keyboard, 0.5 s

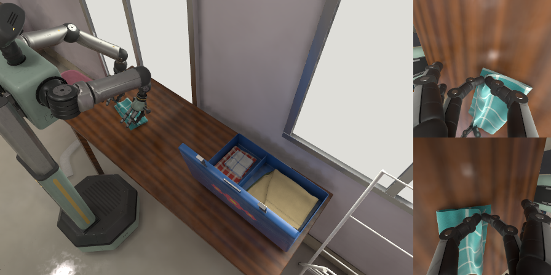R -421 1406 1173, -32 88 -34, -61 -47 -64, 0, tips 0 -11 145, 23 78 145, 0 6 147, -23 87 142. L -571 1407 1344, -27 88 -39, 61 47 64, 0, tips 0 14 144, 23 -78 145, 0 -3 146, -23 -77 145. Base. Camera 1452, 0 80 60, 100 0 0

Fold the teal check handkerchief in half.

R> d6 f14 w6 k1 e1 L> d7 f13 w6 e1
